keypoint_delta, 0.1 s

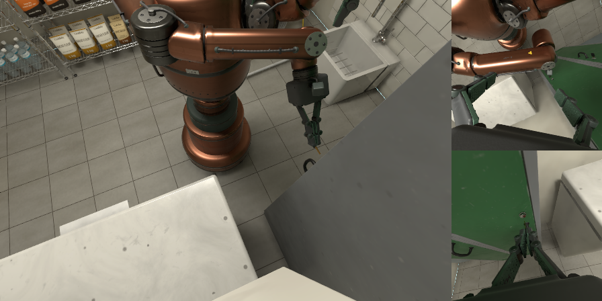R 252 602 283, 26 71 -65, -93 0 -37, 3. L 110 259 363, 0 100 0, 92 0 -39, 138. Camera 777, -2 92 38, 100 2 0

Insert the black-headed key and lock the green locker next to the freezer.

R502500500497499499505499502 L500500500
